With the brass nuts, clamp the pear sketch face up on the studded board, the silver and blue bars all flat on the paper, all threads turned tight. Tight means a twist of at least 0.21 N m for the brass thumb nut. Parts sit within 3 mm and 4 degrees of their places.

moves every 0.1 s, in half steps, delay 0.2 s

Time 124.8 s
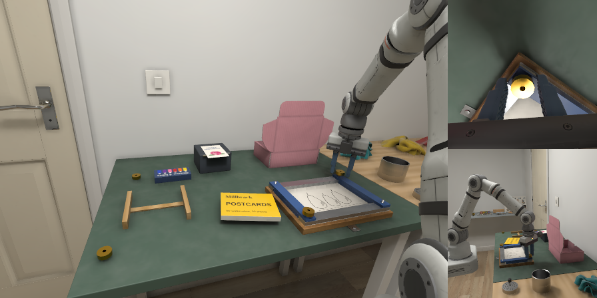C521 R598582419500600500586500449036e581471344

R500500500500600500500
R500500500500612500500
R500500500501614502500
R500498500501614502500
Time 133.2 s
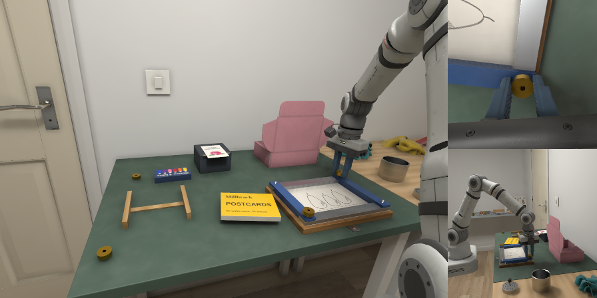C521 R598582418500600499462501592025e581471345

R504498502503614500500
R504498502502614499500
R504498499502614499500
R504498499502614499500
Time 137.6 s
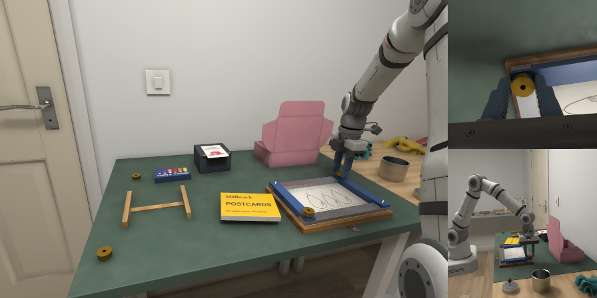C521 R599582419500600500515500401027e581471344

R500500503501604502500
R500500503501604502500
R500500503501604502500
R500500503501602502500
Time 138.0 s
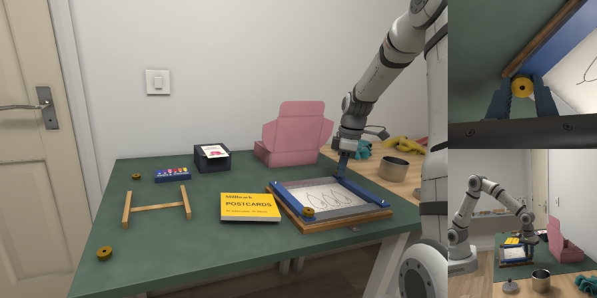C521 R599582419500600500448500415025e581471344

R500500503501602502500
R501500504501604502500
R501498504501604502500
R502498503503602500500
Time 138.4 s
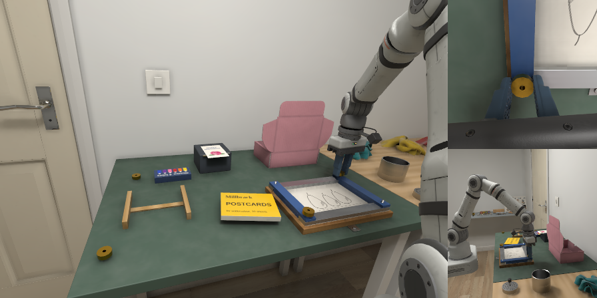C521 R598582418501600499404500473025e581471344

R502498503504602502500
R502498503504604502500
R502498503503604500500
R502498503503602500500
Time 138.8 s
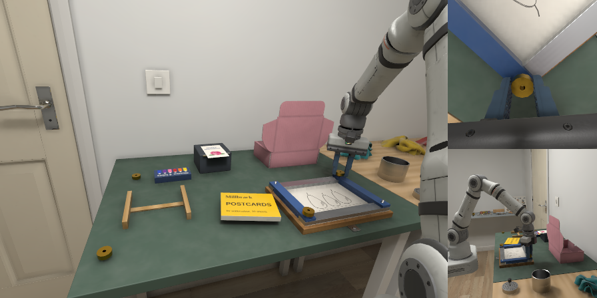C521 R598582418500600499411501546025e581471344

R502498503503602500500
R504498502503604500500
R504498502503600500500
R504498502503584500500
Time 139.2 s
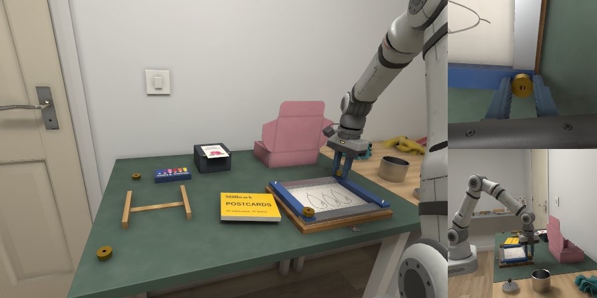C521 R598582419500600499467501594025e581471344

R504498502503564500500
R504498502503536500500
hold
R503498500502504499500
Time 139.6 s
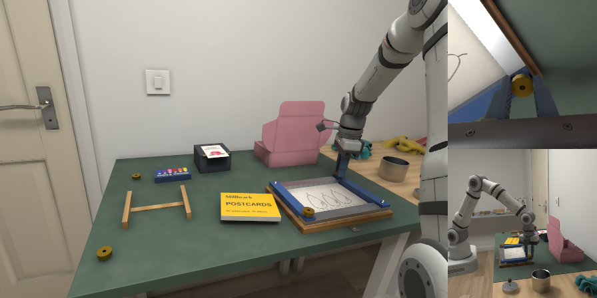C521 R598582419500600499526501596025e581471345

hold
hold
R503498500502502499515
hold
hold
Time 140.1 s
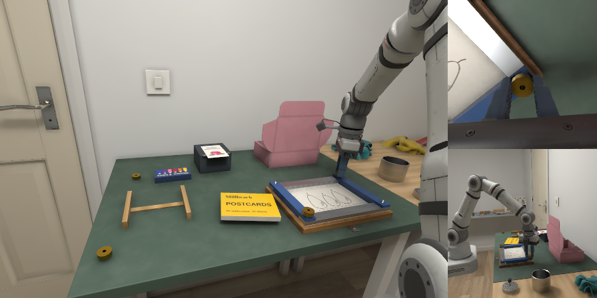C521 R598582419500600500532500595025e581471344

hold
hold
hold
R500498500
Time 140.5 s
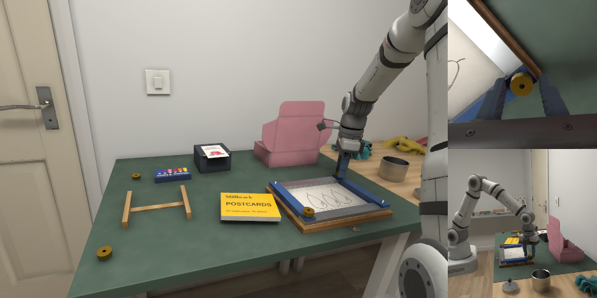C521 R599582419500600500532500595040e581471344

R500482500
R497464500500496500500
R479458491500476497500
R456464480501454492503
R430476469502428486500
